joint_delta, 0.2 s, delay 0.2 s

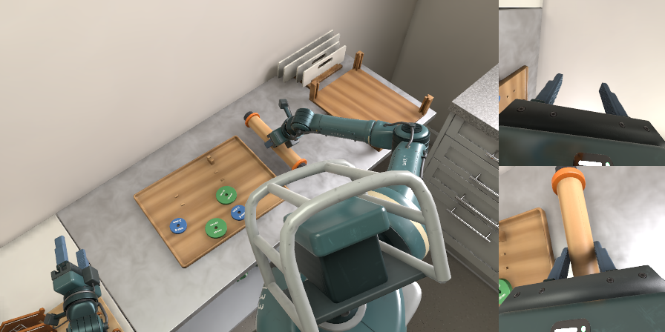R joints 42 70 -58 89 -117 47 34, 530 -452 38, 51 -1 -86, -18 -98 -10, 44. L joints 14 45 -17 114 -147 24 -61, 570 228 235, 91 -40 -7, 16 19 97, 70. Torso joints 457. Base. Camera -37 241 1148, 41 -41 -81, -73 -68 -2

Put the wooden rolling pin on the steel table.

R495498499498494493504488 L499501501500500499500500
